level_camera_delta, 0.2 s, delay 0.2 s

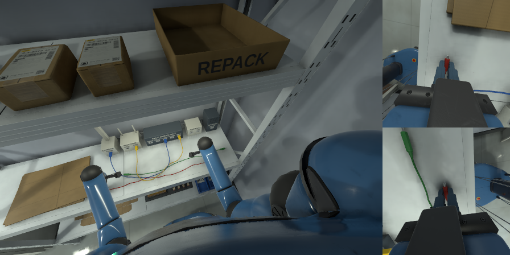R 112 813 368, 19 98 6, 29 0 -96, 11. L -470 812 193, -20 98 -6, -29 0 96, 11. Base. Camera 828, 0 79 61, 100 0 0

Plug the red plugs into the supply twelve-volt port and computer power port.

R500488501500500500489 L501485499500501500489 B500500500
